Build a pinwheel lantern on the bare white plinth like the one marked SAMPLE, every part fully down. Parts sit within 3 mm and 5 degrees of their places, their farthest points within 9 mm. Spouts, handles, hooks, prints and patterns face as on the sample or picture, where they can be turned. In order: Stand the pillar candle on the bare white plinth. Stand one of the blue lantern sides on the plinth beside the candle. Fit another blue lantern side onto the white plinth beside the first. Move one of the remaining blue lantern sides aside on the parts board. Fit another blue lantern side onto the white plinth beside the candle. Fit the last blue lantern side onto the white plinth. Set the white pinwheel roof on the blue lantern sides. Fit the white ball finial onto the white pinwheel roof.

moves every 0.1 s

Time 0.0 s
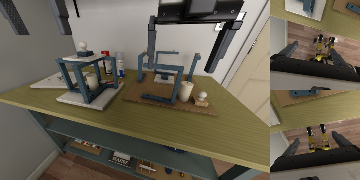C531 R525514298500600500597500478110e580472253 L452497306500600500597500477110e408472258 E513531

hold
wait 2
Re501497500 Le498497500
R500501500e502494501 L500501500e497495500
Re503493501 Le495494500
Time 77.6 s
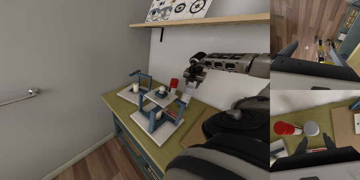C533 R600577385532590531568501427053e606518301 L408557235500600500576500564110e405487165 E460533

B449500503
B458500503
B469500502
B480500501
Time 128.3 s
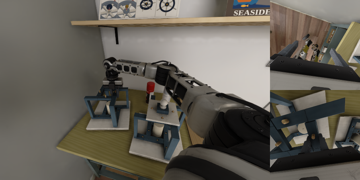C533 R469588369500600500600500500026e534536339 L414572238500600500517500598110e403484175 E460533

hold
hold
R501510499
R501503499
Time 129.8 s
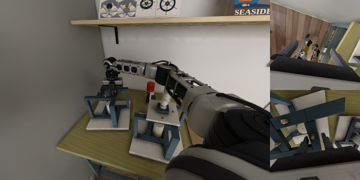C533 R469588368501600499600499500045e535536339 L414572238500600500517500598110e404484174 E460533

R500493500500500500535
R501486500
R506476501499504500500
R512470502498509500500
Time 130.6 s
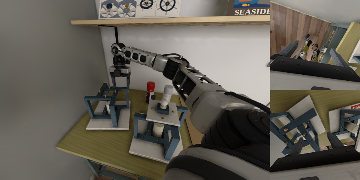C533 R480572370498600494597500475080e543530339 L414572238500600500517500598110e404484174 E460533

R531487505496519501500
R532489504496519501500
R533491504496519502500
R534492504497519502500
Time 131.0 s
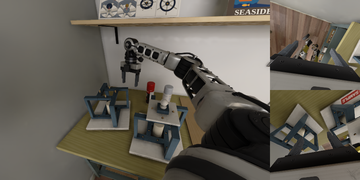C533 R493566371493599489586500448080e555529338 L414572238500600500517500598110e404484174 E460533

R536494504497519502500
R536496503497518502500
R537498503497518502500
R537499503497519502500
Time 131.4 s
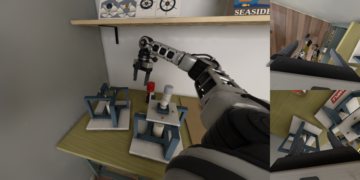C533 R511564373486598488566500425080e569530334 L414572238500600500517500598110e404484174 E460533

R537500504498519502500
R537501503499519502500
R538502503499519503500
R539503503498519503500
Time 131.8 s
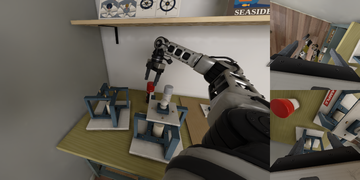C533 R525565374480597490545500411080e582531328 L414572238500600500517500598110e404484174 E460533

R538505503498519503500
R538506502499519502500
R538506502500519502500
R538507501500519503500
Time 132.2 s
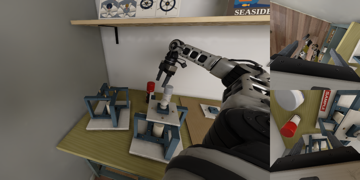C533 R543567375473596496514500401080e593531319 L414572238500600500517500598110e404484174 E460533

R538508501500519503500
R538509501500519502500
R538510501500519502500e519501478
R537510501500519503500e517502478
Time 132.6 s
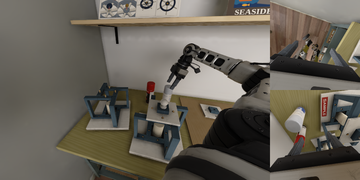C533 R558571376470595503489500401080e602531309 L414571238500600500517500598110e404484174 E460533

R537511500500519503500e515501478
R537512500501519502500e514500477
R538513500501519502500e513501477
R538514500501519502500
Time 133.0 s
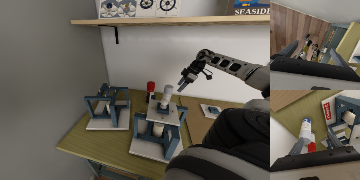C533 R576576376468594514458500409080e608531299 L414571238500600500517500598110e404484174 E460533

R537514499501519502500
R537515499502519502500
R537516499502519502500
R537516498502519502500
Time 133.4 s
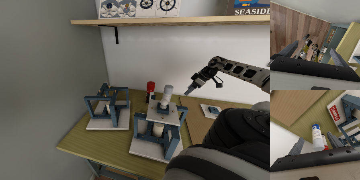C533 R591583375471592525435500424080e612531290 L414571238500600500517500598110e404484174 E460533

R537516498502519502500
R537517498502519502500e505505485
R536518497502519502500e505506486
R536518497503519501500e503505487 Le499500500
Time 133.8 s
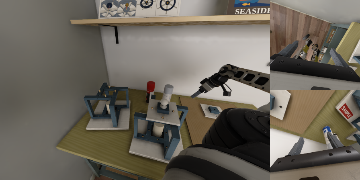C533 R605589374476591534418500443080e614532284 L414571238500600500517500598110e404484174 E460533

R536518497503519501500e503503489
R536519497503519501500e502505490 Le499502499
R536520496503519501500
R536519496503519501500
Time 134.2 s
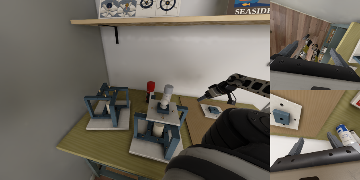C533 R623599373487588545404500471080e615534280 L414571238500600500517500598110e403484174 E460533

R535520496503519501500
R535520496504519500500
R535520495504519500500
R535520495504519500500
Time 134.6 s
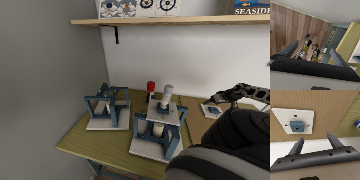C533 R636606371498586551400500496080e615536278 L414571238500600500517500598110e403484174 E460533

R533521496504518499500
R531521497504517499500e498512503
R527519498503515499500
R523517499502512499500
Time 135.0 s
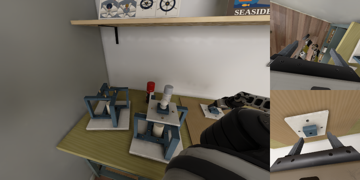C533 R650616370513583554403500523080e615541280 L414572238500600500517500598110e403484174 E460533

R515513501502508499500
R508509502501504500500
R504505501500502500500
hold
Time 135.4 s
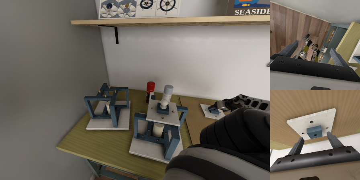C533 R654620370516582555404500529080e614544282 L414572238500600500517500598110e403484174 E460533

hold
hold
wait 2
R500504503
R500508507
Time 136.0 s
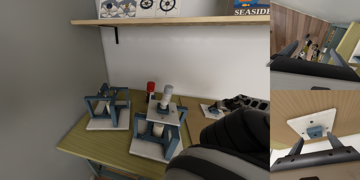C533 R654620371517582555404500529080e613545283 L414572238500600500517500598110e403484174 E460533

R502513511
R503516511
R503513509501500500500
R502509506
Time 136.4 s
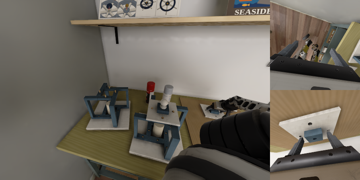C533 R654625375516582555404500529080e610551289 L414572238500600500517500598110e403484174 E460533

hold
R500501501
hold
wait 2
R500500500500500500460
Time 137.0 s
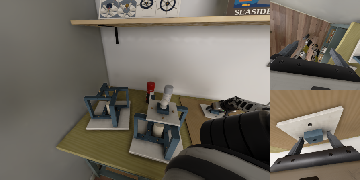C533 R655627376516582555404500529080e609552291 L414572238500600500517500598110e403484174 E460533

R500500500500500500460
R500500500500500500460
R500500500500500500490
R500500500500500500490
R500500500500500500490
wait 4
R499494500e502498496
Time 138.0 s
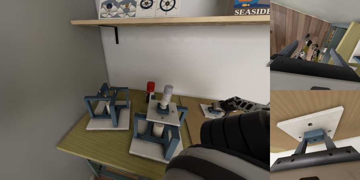C533 R655627376516582555404500529053e609552291 L414572238500600500517500598110e403484174 E460533

R496487501e505491493
R487476502e510479488
R477467503e512469485
R469462504e510463485
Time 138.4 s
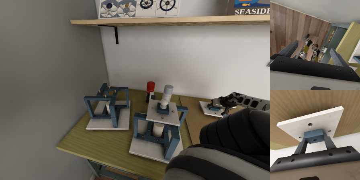C533 R649618376517582555404500529053e613544286 L414571238500600500517500598110e403484174 E460533

R464461505500499500500e507464488
R460462506e505470491
R458463506e502478492
R458464505e501482494
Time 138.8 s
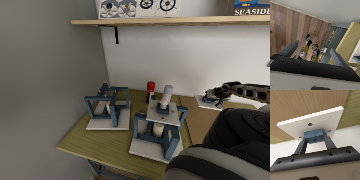C533 R633602379516582555404501528053e615531281 L414572238500600500517500598110e403484174 E460533

R457466505e500486497
R456468505e500491498 Le500500500
R455468505e500495500
R454470504
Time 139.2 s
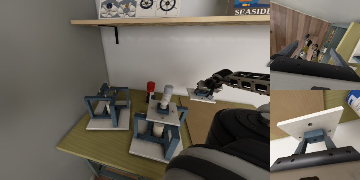C533 R614588381516582555404500528053e615527281 L414572238500600500517500598110e403484174 E460533

R453473504
R452475503500499500500
R450476503
R449478502
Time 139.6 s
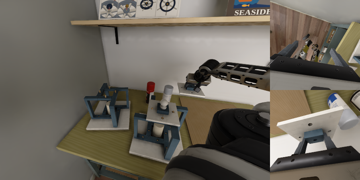C533 R597578382516582555404500528053e613525286 L414572238500600500517500598110e403484174 E460533

R449480502500499500500
R448482501
R447484500500498500500e488508529
R446487500
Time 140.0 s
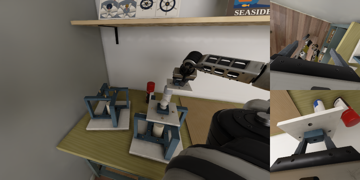C533 R572569382516582555403501526053e609527297 L414572238500600500517500598110e403484174 E460533

R446488500500498501500
R446490499500497501500
R445492497500497500500
R445494497500497500500
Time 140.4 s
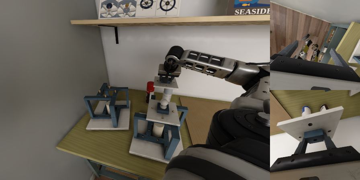C533 R551564382513582556403500523053e600530311 L414571238500600500517500598110e403484174 E460533

R445495497500497500500
R445496497500497500500
R444497496501496500500e463504531
R444499496501496500500e461501528
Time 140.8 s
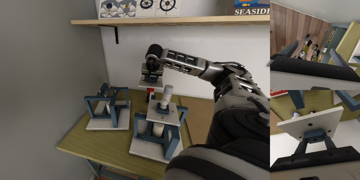C533 R528563380511582556402500519053e585533326 L414571238500600500517500598110e403484174 E460533

R445500496500496500500
R445501495500496500500
R445501495500495501500
R445503494500495501500
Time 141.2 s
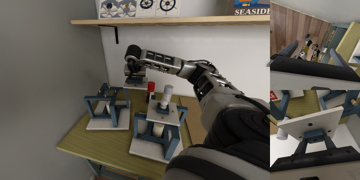C533 R501563378507582557401500512053e566534335 L414571238500600500517500598110e403484174 E460533

R445504494500495500500
R445505494501496500500
R445506494501496500500
R447508494500495500500
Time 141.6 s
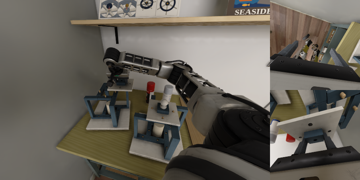C533 R477565376504582558400500506053e546536339 L414571238500600500517500598110e403484174 E460533

R450509494500495500500
R458509495500496501500
R467508496500497501500
R479507498501498500500
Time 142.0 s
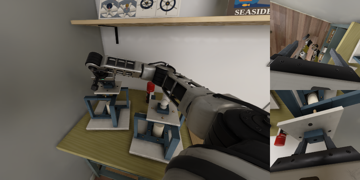C533 R461569374501582557400500501053e530537338 L414572238500600500517500598110e403484174 E460533

R489506499501498500500
R496504499
hold
hold
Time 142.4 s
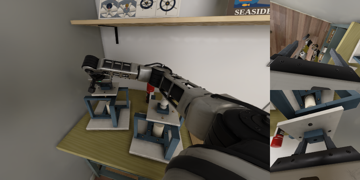C533 R456571373499581558400500498053e527538338 L414571238500600500517500598110e403484174 E460533

hold
hold
R500502500
R500504500500501500500
R500505500
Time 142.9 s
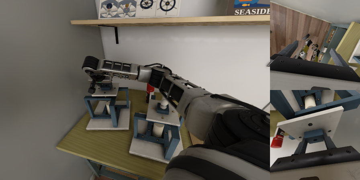C533 R456572373500582558400500499053e527538338 L414571238500600500517500598110e403484174 E460533

R500504500
R500504500
R500503500
R500504499
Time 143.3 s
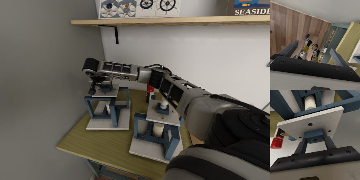C533 R456574374500581558400500499053e527539337 L414571238500600500517500598110e403484174 E460533

R500505499
hold
hold
hold
R500508500500500500500
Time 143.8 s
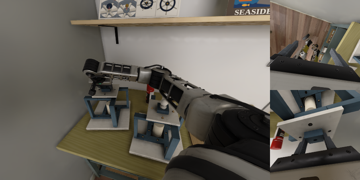C533 R456575373499582558400500499053e527540338 L414572238500600500517500598110e403484174 E460533

R500514500
R500517500
R500518500
hold
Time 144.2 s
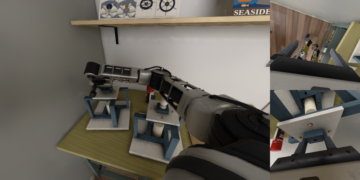C533 R456577374499581558400499500053e528541338 L414572238500600500517500598110e403484175 E460533

R500514500
R500514500
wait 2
R500507500
R500502500
R500500500
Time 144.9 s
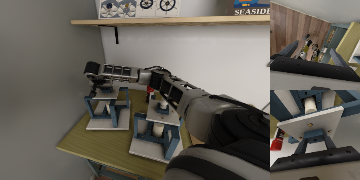C533 R456577373499581558400500500053e528541337 L414572238500600500517500598110e403484174 E460533

hold
hold
R500501500500500500519
hold
hold
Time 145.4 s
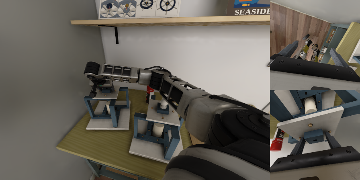C533 R456577373499581558400500499072e528541337 L414571238500600500517500598110e403484174 E460533

hold
hold
hold
R500493500
R501486500
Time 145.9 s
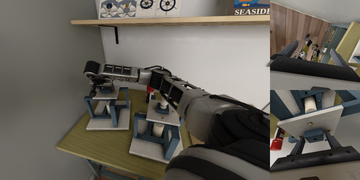C533 R456576373499581558400500499072e528541337 L414571238500600500517500598110e403484174 E460533

R507479498498499500500
R518476496496497500500
R533478494494495500500e534489505
R545484492492494499500e546489504
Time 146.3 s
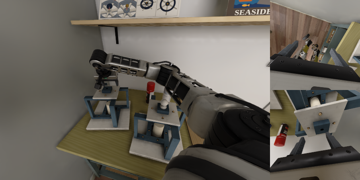C533 R464568372497584554400500495072e536537339 L414572238500600500517500598110e403484174 E460533

R552489490491493499500e554495500
R554492489491493499500e555498496 Le500500500
R555494489492493499500
R555496488492493498500
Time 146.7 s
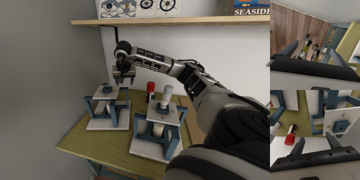C533 R486563367493590543401499485072e559535337 L414572238500600500517500598110e403484174 E460533

R555497488492493498500
R555499488493493498500
R556500487493493498500
R555501487494493498500
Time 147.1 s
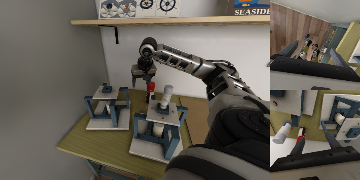C533 R512563361491595531404500473072e581533328 L414572238500600500517500598110e403484174 E460533

R555502487494493498500
R555504487494492498500
R555504487494492498500
R554505486495493498500
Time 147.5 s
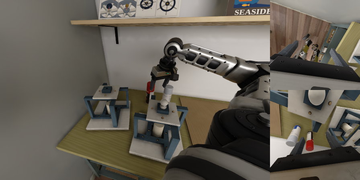C533 R533564357490597524407500464072e600529312 L414572238500600500517500598110e403484174 E460533

R554506485495493497500e529493456
R554507485495493497500e525498456
R554508485495493498500
R554509485495493498500
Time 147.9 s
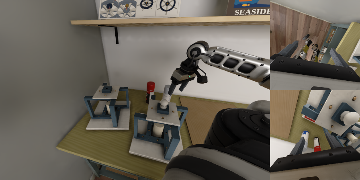C533 R556567350491598516411500454072e611527292 L414572238500600500517500598110e403484174 E460533

R554510484495492497500
R553511484495492496500
R553512483496492496500e506499466
R553513483496493497500e505503467
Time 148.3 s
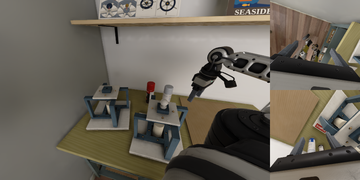C533 R582572342495600508418500443072e616525275 L414571238500600500517500598110e403484174 E460533

R552514483496493497500
R552515482495492496500
R552516482495492496500
R552516482496492496500e500502480
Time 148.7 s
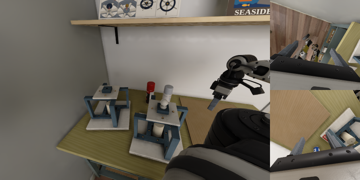C533 R604579335499600500424499435072e616525264 L414572238500600500517500598110e403484174 E460533

R551517482496492496500
R551518481496492496500
R551518481496492495500
R550519481496492495500e499502491
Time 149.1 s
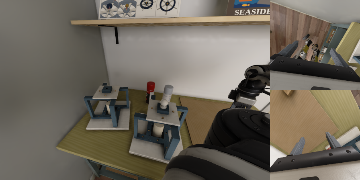C533 R626586327505600495433500426072e616526258 L414572238500600500517500598110e403484174 E460533

R550520482496493495500e500505496
R550520481496493495500e500506496
R550520481496492494500
R549521481496492494500
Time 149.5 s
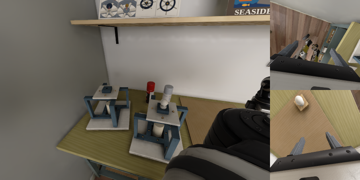C533 R647595318513599490441500419072e616528257 L414571238500600500517500598110e403484174 E460533

R549521482496492493500
R549522482496492493500e501510506
R548523482496492493500e501513507
R545522483496493493500e501514509 Le500500501
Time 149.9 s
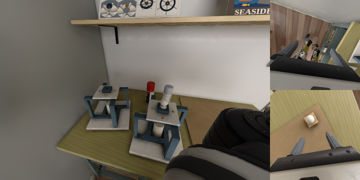C533 R668605310524596486451499413072e617531260 L414571238500600500517500598110e403484174 E460533

R538520486497494493500
R529517489498495495500
R518513494499497497500
R510509497
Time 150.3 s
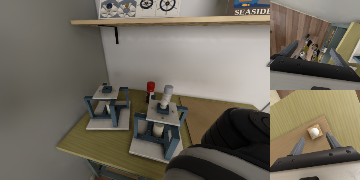C533 R679611306530594484455499410072e617536263 L414571238500600500517500598110e403484174 E460533

R504505499500499499500
hold
R500500500
hold
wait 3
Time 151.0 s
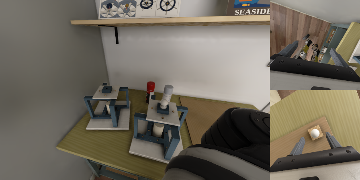C533 R680612306531594485456500410072e617537264 L414571238500600500517500598110e403484174 E460533

R501504500500501500490
R502508499
R505514498
R506519497
